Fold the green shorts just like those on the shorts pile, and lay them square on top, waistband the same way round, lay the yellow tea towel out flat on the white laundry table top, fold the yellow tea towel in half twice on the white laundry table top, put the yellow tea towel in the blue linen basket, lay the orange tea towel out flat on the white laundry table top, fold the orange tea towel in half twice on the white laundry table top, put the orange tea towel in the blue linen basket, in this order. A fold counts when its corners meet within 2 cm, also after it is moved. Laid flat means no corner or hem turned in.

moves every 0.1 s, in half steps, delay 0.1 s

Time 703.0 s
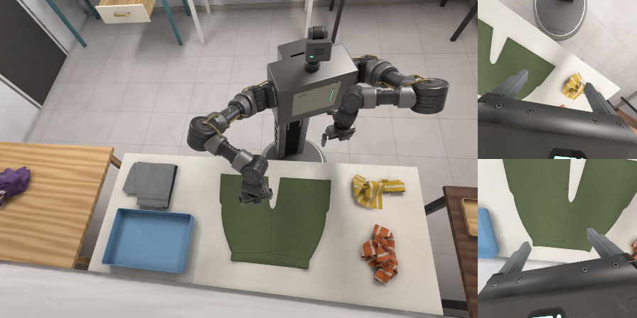C564 R486788334500600500597500524110e442706375 L580788403500600500597500525110e639702397

hold
B500500504
B500500513
B500500526
R504498500 L504500500 B500500539
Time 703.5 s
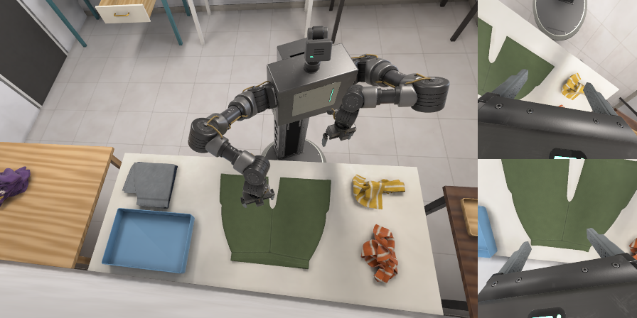C564 R491789332500600500596500528110e446706371 L582788404500600500596500528110e642702400

R506498499 B500500551
L504500502 B500500560
R504500502 B500500567
R502500502 B500500572
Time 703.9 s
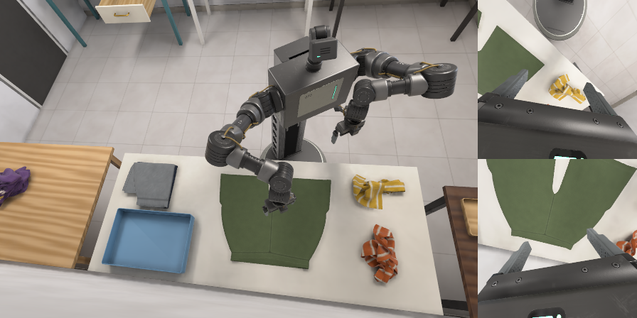C564 R518788324500600500590500544110e466706354 L594788411500600500590500544110e654702417

L500500502 B500500576
R502498500 B500500576
B500500574
B500500570
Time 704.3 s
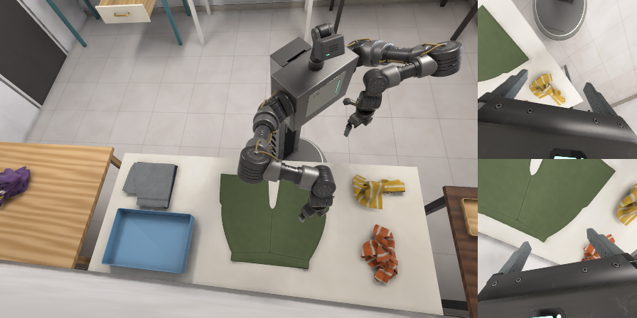C564 R554788321500600500577500564110e497706338 L608788423500600500577500564110e664702443

B500500562
B500500555
R496500500 B500500544
B500500533
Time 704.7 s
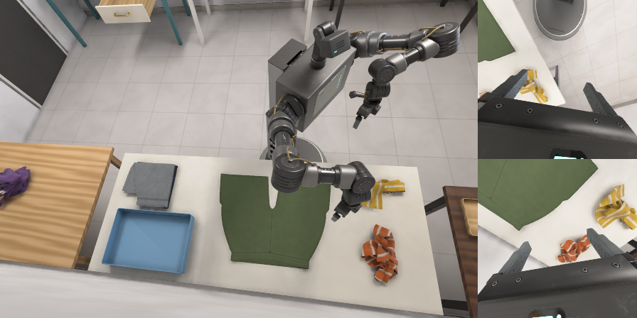C564 R580788324500600500565500576110e520706332 L616788434500600500565500576110e668702463

B500500520
R496500498 L498500498 B501500508
B509500500
B522500499
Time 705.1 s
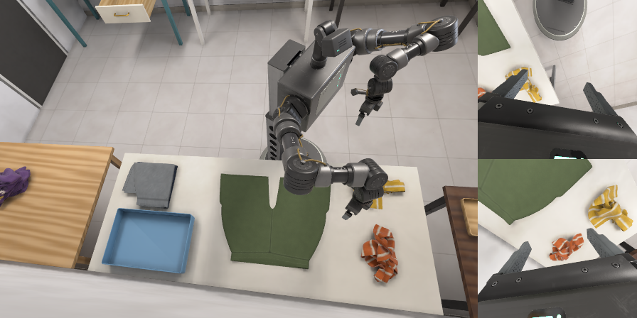C564 R586788325500600500562500578110e526706330 L618788436500600500562500578110e670702466

L503500494 B537500499
B549500499
B556500499
B559500500
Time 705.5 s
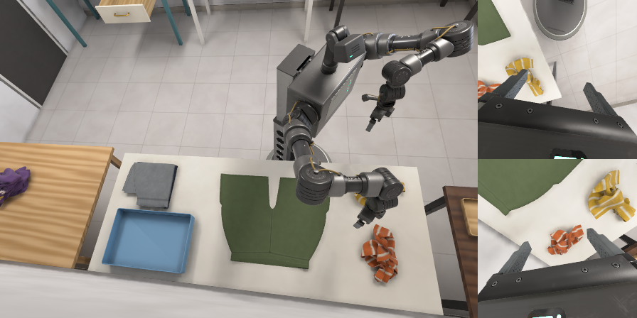C564 R601789312500600500563500578110e541706318 L634788423500600500563500578110e685702454

L498500502 B557500500
B553500499
B544500499
B532500500
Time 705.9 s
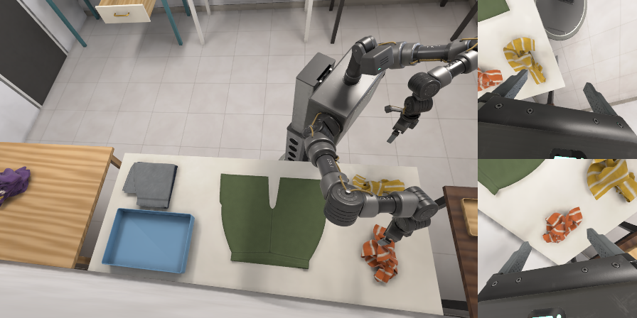C564 R619789297500600500563500578110e559706303 L652789408500600500563500578110e703702439

B517500500
B505500498
B500500493
B499500485
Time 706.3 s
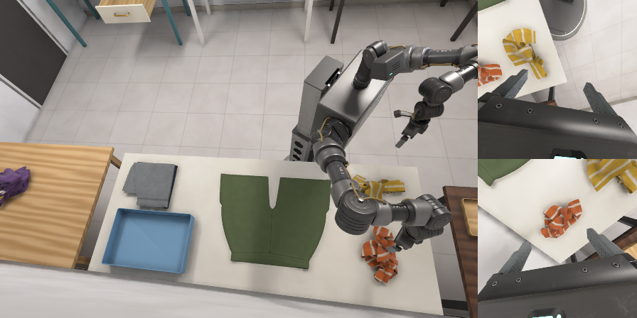C564 R621788294500600500563500577110e561706301 L655788406500600500563500577110e706702436

B499500476
R501504494 L503502494 B500500468
B501500461
B500500454
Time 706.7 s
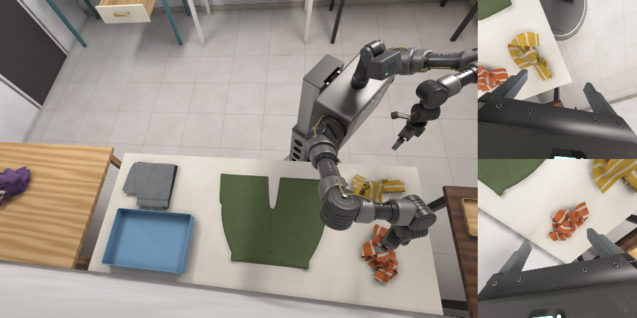C564 R607789292500600500570500571110e548706304 L651789399500600500570500571110e705702425

R494498503 B500500448
L496498502 B500500441
B500500436
B500500432
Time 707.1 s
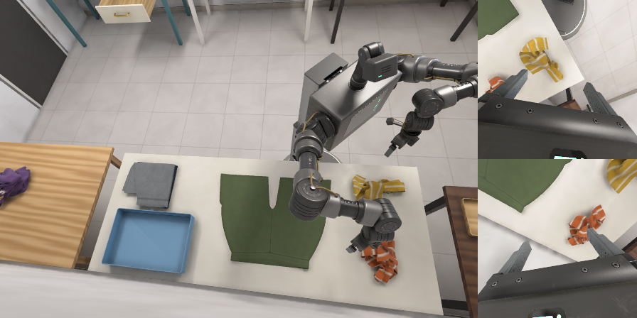C564 R579788291500600500581500558110e523706313 L641788389500600500581500558110e699702405

B500500427
B500500424
B500500421
R498498502 B500500418
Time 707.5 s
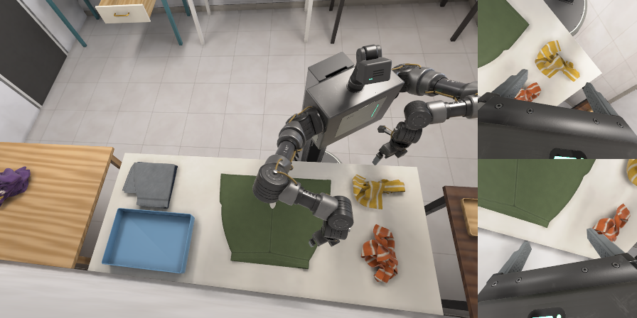C564 R544789296500600500592500538110e495706330 L627788378500600500592500538110e687702380

B500500416
B500500417
R500500502 B500500418
B500500417
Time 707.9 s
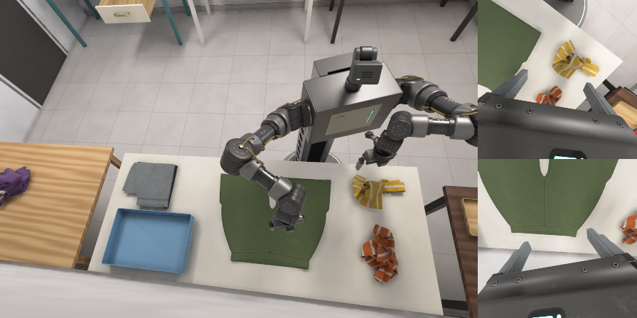C564 R508789312500600500599500514110e468706357 L609788370500600500599500514110e667702357

B500500420
B500500423
B500500426
B500500430
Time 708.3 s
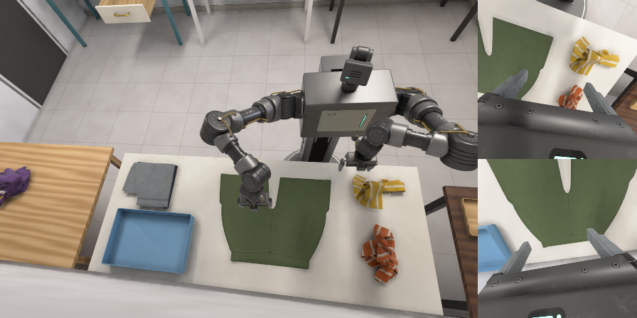C564 R479789334500600500600500490110e451706388 L590788367500600500600500490110e644702341

B500500435
B500500442
B500500448
B500500455
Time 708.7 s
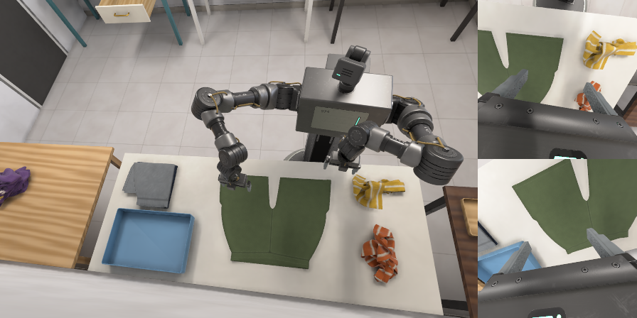C564 R460789356500600500596500472110e443706413 L576788368500600500596500472110e624702332

R504498498 B500500460
B500500468
R502500498 L502500500 B500500476
B500500483
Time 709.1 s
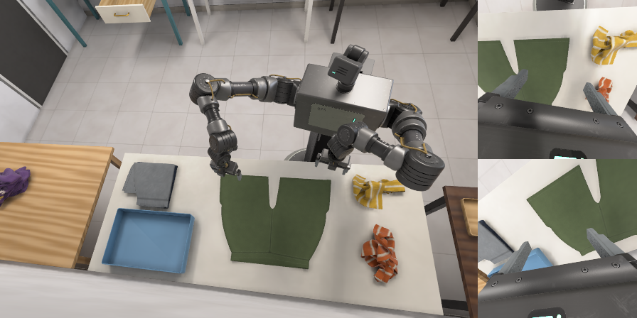C564 R452788369500600500593500463110e440706428 L568788369500600500593500463110e612702329

R502500498 B500500492
hold
hold
hold
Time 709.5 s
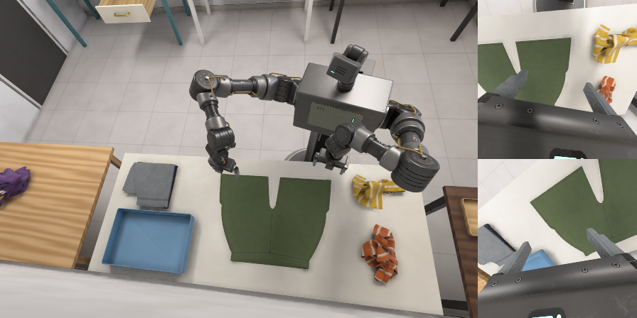C564 R451789370500600500592500461110e440706430 L567788370500600500592500461110e610702329

L502500500
R500500500
hold
hold
hold
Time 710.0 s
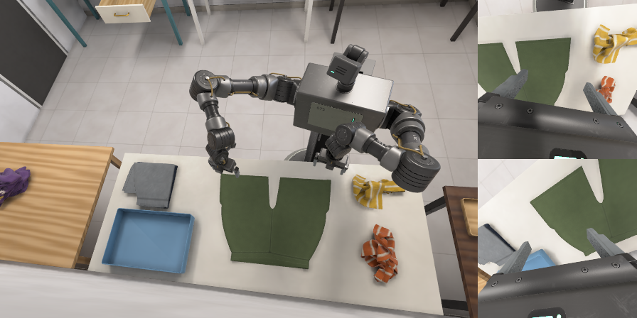C564 R451789370500600500592500461110e440706429 L567788369500600500592500461110e611702329

R500508500e500508500 L500508500e500508500
R500522500e500522500 L500522500e500522500
R500536500e500536500 L500536500e500536500
R500546500e498544500 L500546500e498544498
R500552500e498548498 L500552500e496550496
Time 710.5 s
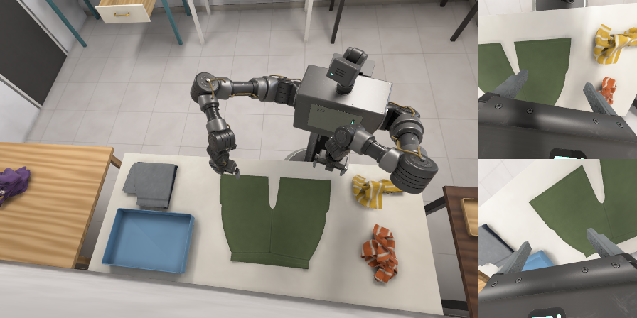C564 R451794370500600500592500461110e440713429 L567794369500600500592500461110e610709329

R500550500e498546498 L500550500e496548498
R500544500e500544500 L500544500e498544500
R500540502e500542500 L502540502e502542500
R500540502e500542500 L502540502e502540500
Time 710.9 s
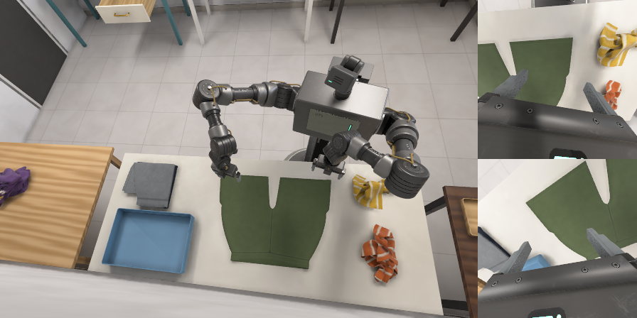C564 R451805370500600500592500461110e439722429 L567804369500600500592500461110e610718328

R502540500e500542500 L500540500e500540500
R500540500e500540500 L500540498e500540500
R500540500e500540500 L500540500e500540500
R500538500e500540500 L500538500e502540500
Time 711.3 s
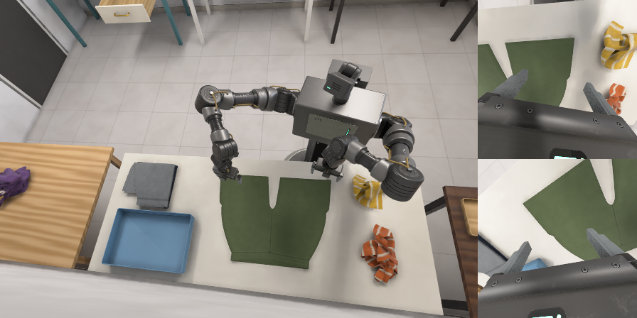C564 R451813370500600500592500461110e439731429 L567813369500600500592500461110e610727328

R500538500e500540500 L500538500e502540500
R500536500e502538500 L502538500e502538502
R502528500e504534502 L502530500e506532503
R502514500e502520502 L500514500e504518504
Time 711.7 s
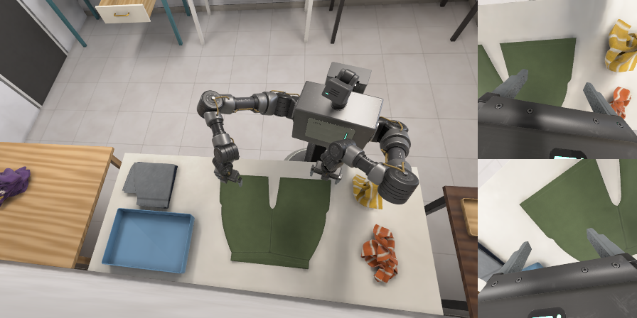C564 R451821370500600500592500461110e440739429 L567821369500600500592500461110e610735329

hold
hold
hold
hold
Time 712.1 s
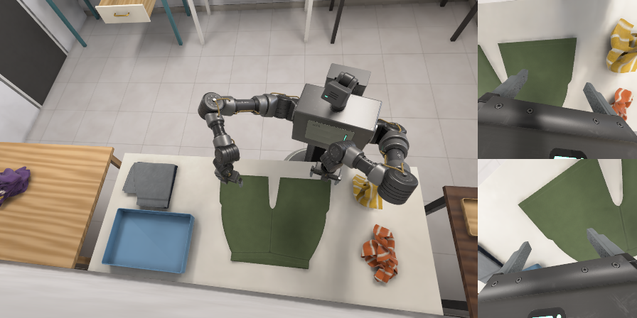C564 R451822370500600500592500461110e440740429 L567822369500600500592500461110e611735329

R506502499500494500500 L499500492500492500500e506494501
R512500499500486500495 L498500482498484502495e514490503
R520500498500476500500 L497500472498474504500e520494498
R528500499500468500492 L496500464498466504492
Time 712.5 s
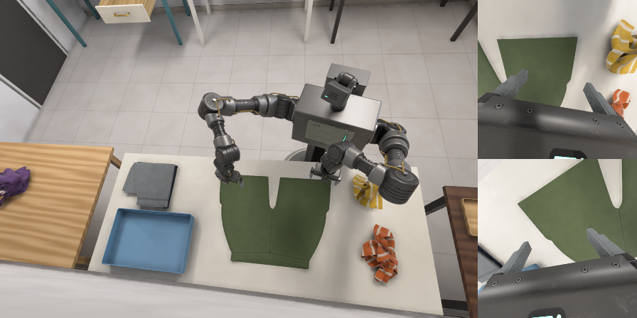C564 R452822370500600500595500468110e440740429 L567822367499600499595500469105e613734329

R532502499500466500500 L496502458498462504500
R530504499500466500496 L496502458496462502496e518496496
R530504499500466500500 L496502460496462502500e516492500
R532502499500466500497 L494500460496462504497
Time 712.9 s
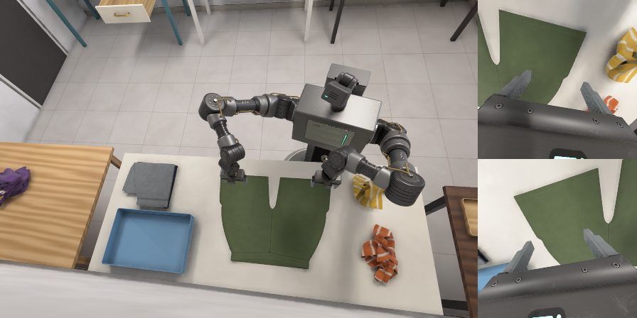C564 R459823370500600500600500492098e442739427 L566822358498600497600502495098e617734328

R534502501500466500500 L494502460496462504500
R536504500500466500497 L496502460496464504497e512496499
R534504499500468500500 L494502462498464504500e510494501
R534504501500468500496 L494502462496462504496
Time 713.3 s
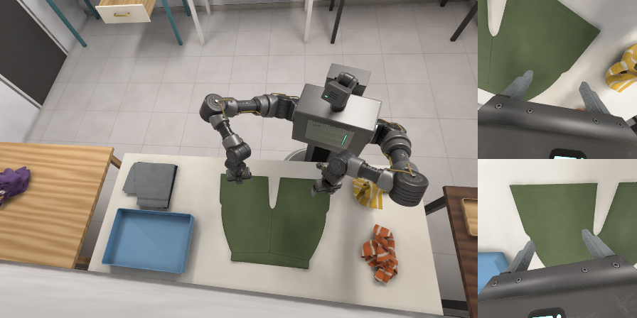C564 R466824370500600500599500517092e443737424 L565823350496600494597506522092e620734327

R536504500500466498500 L494502460496462504500
R538506500500466498497e515490484 L494502460496462504497
R538506500500466500500e514488482 L494504462498462504500e502494504
R538504502500466500497 L494504462498462502497e501484510
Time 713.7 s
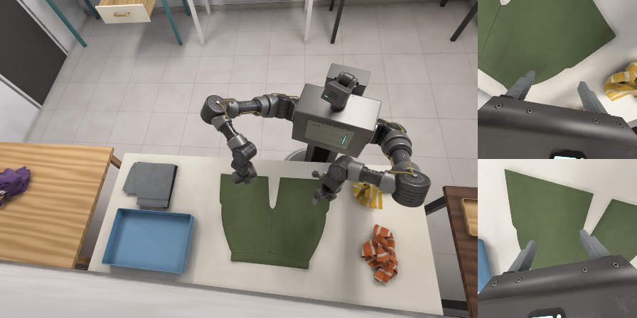C564 R474825370500600500592500540085e446736421 L563823342495599491587509549085e621734326

R540504502500466500500 L494502462496464502500e499490506
R540506502500468500496 L492502463496464504496e500502500
R540506502502468500500 L494502462496464504500
R540506502502466500497 L496504462496462504497
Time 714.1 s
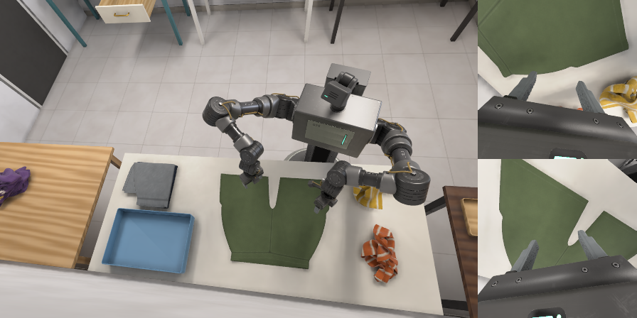C564 R482826370500600500579500561078e449735417 L562824334495599488571512570078e621734327

R542506502500466500500 L494504462496462504500
R542506502500466498497 L492504465496462504497
R542506502500466498500 L492504465496462504500
R542506502500466500497 L494504464498464504497e490498503
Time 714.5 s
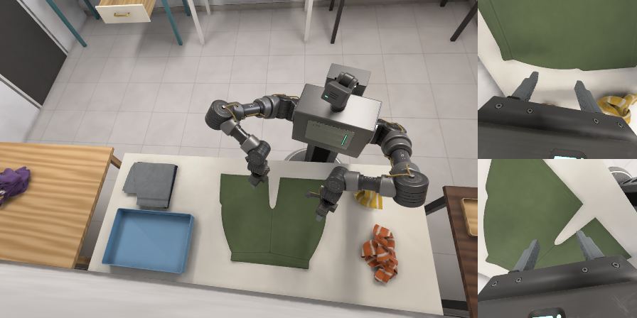C564 R491827370500600500561500579072e452734412 L561825326496599485548515586072e620736326

R544506502500466500500 L494504464498464504500
R547506503502464498500 L492502463497464506500
R545506504504464496500e522496478 L490506465497466508500
R547506503503464494496e522496478 L488506465497466508496
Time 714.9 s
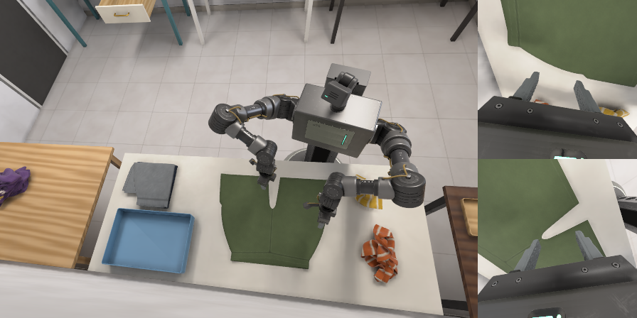C564 R500828371501600501539499592069e457733406 L559826318497598482523518596069e619737325

R549506503503464494500 L486504463497466510500
R549506505503464494500 L484504463495466511500
R551508507504462496500 L482508464497466510500
R553508507504462496495 L478508464497466510495
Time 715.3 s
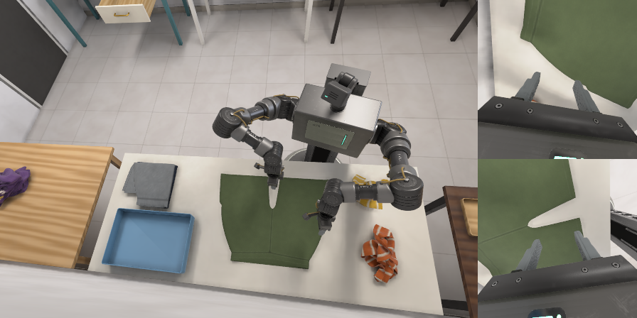C564 R510830372504600504513495599065e462733400 L556827311495598479497521598065e617740324

R555508507505464493500 L476508464497466510500
R555508507505464493500 L477508466495466511500
R555510507503462494500 L477508466495466511500
R557510508503462494496e543500466 L477508466497466510496
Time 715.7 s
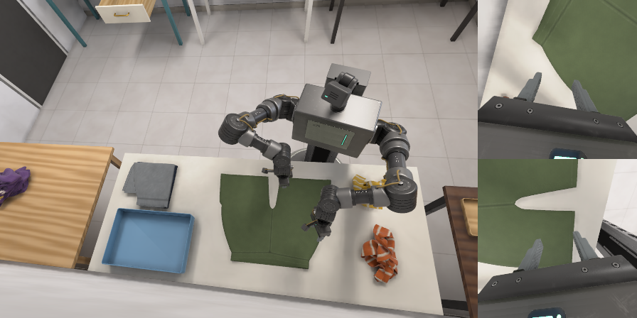C564 R522832373506599509485492599060e469734392 L551829303493597475471522593060e613744323

R557510508504464496500 L477510466497468510500
R557510508504464496500 L477510466497466510500
R559510508503462494500 L475512466497466510500
R557510506503464494495 L475512468495466511495
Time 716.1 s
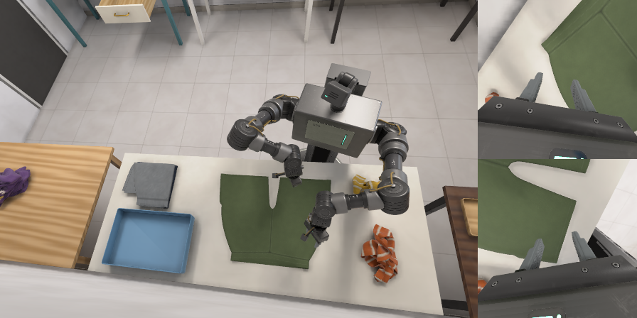C564 R534834375506599513459490591056e479735385 L546831296493596472447520583056e608748323

R557512508503464494500 L477514470495466511500
R559514508506462495500 L479514470497466510500
R559514508506462495500 L481514470497466510500
R559514508503464494496 L483516472495468511496
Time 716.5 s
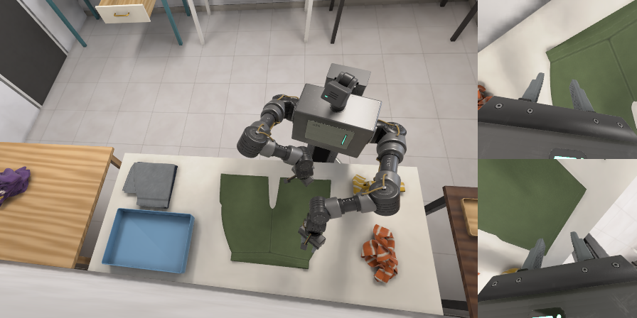C564 R546836376506598518435489576051e490738378 L541834290493595468427517566051e603753323

R559516508503464494500e560510476 L485516471495466511500
R557516506503462494500e566506479 L485518475497466510500
R557518504504462496500e564512478 L490516477497466510500
R557518504503464494496e564518480 L494520477497468510496
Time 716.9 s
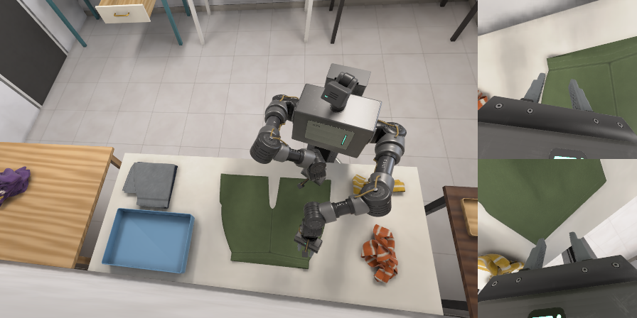C564 R558840378504597522417491555047e504740373 L538837284495593464412512546047e598759324

R557524504505464491500 L496526478495470511500
R557528502505464489500 L498534478495472513500
R555534503505466489500 L498542480495476513500
R553538503505466489497 L498548482495476511497
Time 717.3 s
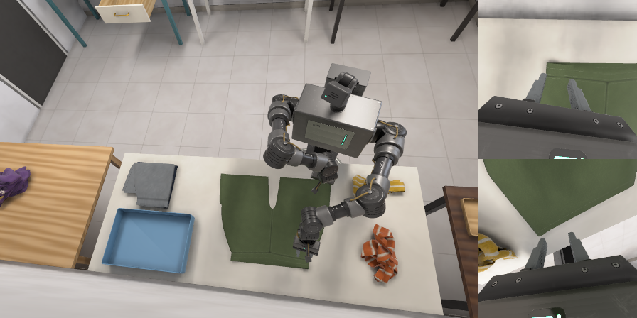C564 R570845378503596527405495531043e516746368 L537843279495592461403506525043e596765323

R545534504505472489500 L499542488497480508500
R532524501503480492500 L499530492497486506500
R516512502502490496500 L500516496498492504500
hold
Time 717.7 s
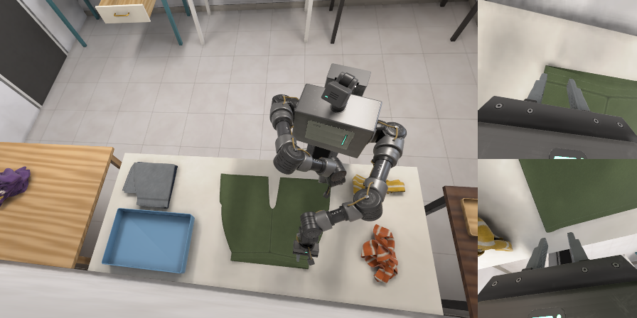C564 R579852379504595531401500513040e523751366 L537852277495591458401501513040e596771322

hold
R500500500
hold
R500506498 L500506500
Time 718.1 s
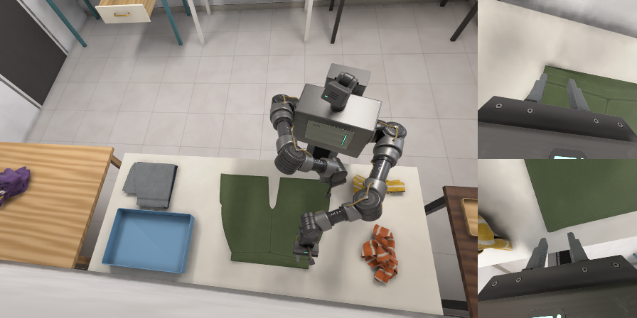C564 R579852379504595531401500512040e523751366 L537852277495591458401500512040e596771322

R500514498 L500514502
R498526498 L502526502
R498532498 L502532504
R500534496 L502536502
